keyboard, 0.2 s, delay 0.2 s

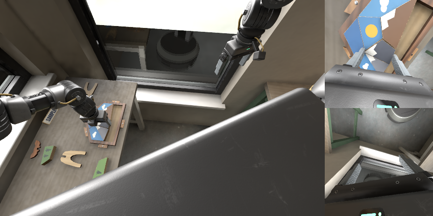R 274 451 428, 0 100 0, -92 0 -40, 110. L -326 744 300, 0 100 0, 100 0 0, 77. Base. Camera 778, 0 88 47, 100 0 0

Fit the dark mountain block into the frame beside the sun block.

L> z15
